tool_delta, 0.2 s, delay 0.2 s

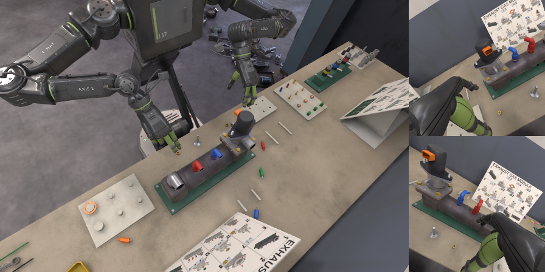R -87 658 404, 14 98 11, 59 1 -81, 96, tips 15 -12 123, 24 106 124, 6 106 125, -10 40 66, -21 39 59. L 170 637 585, -14 98 -10, -59 0 81, 91, tips 15 6 124, 23 -96 127, 6 -102 125, -10 -40 66, -21 -39 59. Base. Camera 821, 5 85 53, 100 -6 0

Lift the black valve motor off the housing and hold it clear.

R500500500t500500500i500499500m500500500r500500500l500500500 L529489419500500500486t500494500i501504498m500510500l499500499
